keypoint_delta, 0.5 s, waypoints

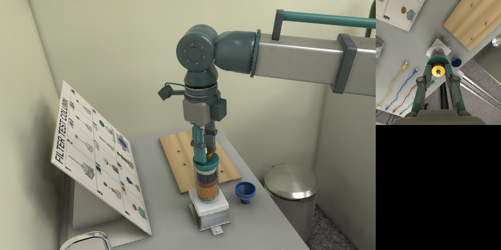R 6 405 568, 0 100 0, 54 0 84, 30. Camera 600, -4 51 86, 100 8 0

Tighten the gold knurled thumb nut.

R500500500507500546493500453
